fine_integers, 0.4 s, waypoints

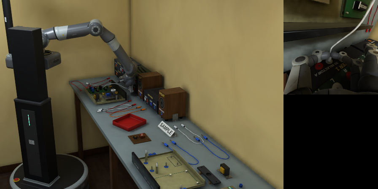R 525 -452 850, 52 31 -79, 54 60 59, 0, tips 0 -14 159, 30 106 171, 0 9 161, -30 106 171. Base. Camera -2005 -1589 1860, 87 35 -36, 37 -93 0
52483,-45188,85003,10308,24556,7276,0,0,-1385,15913,3034,10619,17064,0,861,16072,-3034,10615,17056,0,0,0

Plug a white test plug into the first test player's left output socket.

53455,-46253,85231,10267,24535,7236,0,0,-958,15637,3034,10605,17075,0,363,15811,-3034,10601,17067,18,0,-1
